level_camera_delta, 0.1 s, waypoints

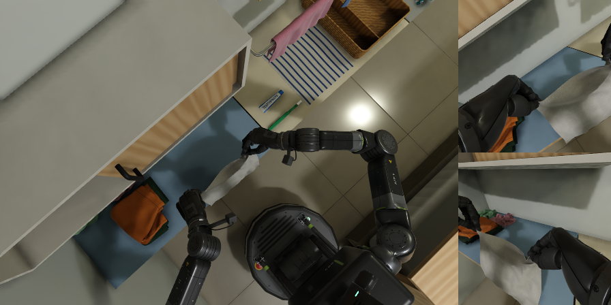R 62 1026 124, -47 78 -41, -77 -14 62, 0, tips 13 48 123, 23 52 126, 1 50 127, -13 47 122, -28 49 109. L -99 1014 -21, 7 98 21, 56 14 -82, 0, tips 13 -49 123, 21 -53 126, 2 -47 125, -13 -47 121, -27 -49 109. Base. Camera 1179, 0 99 12, 100 0 0

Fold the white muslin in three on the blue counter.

R476521527502501503500t505526486i496479491m503489493l500500500 L473523528503500502501t506474486i498521490m503508495r500500500l500500500 B500500500
